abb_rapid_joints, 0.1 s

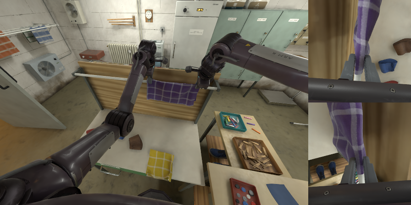R joints 110 30 -102 78 -71 -5 49, 682 -170 1286, 50 -1 -87, 87 -3 50, 14. L joints 61 -9 -4 62 -7 -111 -76, 698 118 1284, 21 0 -98, -98 3 -21, 17. Torso joints 936. Base. Head 9 45. Camera 140 11 1650, 70 11 -71, 15 -99 0
T_ROB_R: MoveAbsJ [109.8,30.4,-102.4,77.5,-71.4,-5.4,48.9], vmax, fine, tool0;
T_ROB_R: g_MoveTo 13.9;
T_ROB_L: MoveAbsJ [61.3,-8.8,-3.7,61.6,-7.3,-111.0,-75.5], vmax, fine, tool0;
T_ROB_L: g_MoveTo 17.4;
Set_torso [936.1];
Set_base [0.0,0.0,0.0];
Set_head [8.5,44.6];

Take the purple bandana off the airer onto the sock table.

T_ROB_R: MoveAbsJ [110.0,30.3,-102.5,77.8,-71.8,-5.6,49.0], vmax, fine, tool0;
T_ROB_R: g_MoveTo 10.9;
T_ROB_L: MoveAbsJ [61.5,-8.8,-3.8,61.5,-7.3,-111.1,-75.5], vmax, fine, tool0;
T_ROB_L: g_MoveTo 14.4;
Set_base [0.1,0.0,0.0];
